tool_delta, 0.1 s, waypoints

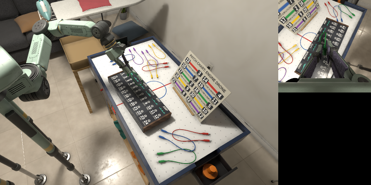R -56 668 697, 54 78 -32, -53 2 -85, 11. Base. Camera 1660, 0 78 63, 100 0 0

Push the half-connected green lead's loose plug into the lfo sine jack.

R459513564500504498497 B500500500
